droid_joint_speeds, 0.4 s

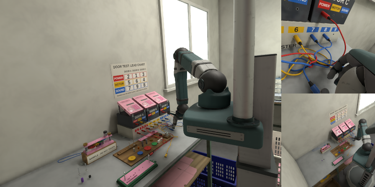R joints 46 58 124 -43 30, 411 -317 25, 31 11 -94, 36 -93 1, 13, tips 17 27 107, 18 65 108, 6 44 74. Torso joints 721. Camera -76 733 527, 58 -79 -18, -81 -57 -10

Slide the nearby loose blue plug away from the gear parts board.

[-0.08, 0.19, -0.09, -0.17, 0.23, 0.91, 0.000, 0.003, -0.001, -0.001, -0.003, -0.001, -0.001, 0.000, 0.001, 0.000]
